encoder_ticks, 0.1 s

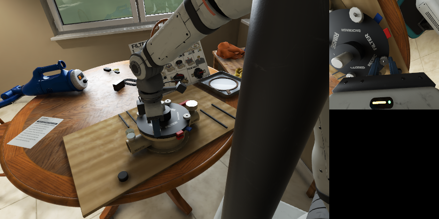R joints -81 16 110 1 53 127, 134 462 127, -1 0 -100, -72 -69 0, 25. Torso joints 355. Base. Camera -214 145 529, 64 51 -57, 56 -82 -10
1131,2231,3303,2057,2657,3488,25,355,0,0,2048

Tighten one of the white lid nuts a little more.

1129,2230,3304,2055,2654,3548,14,355,0,0,2048
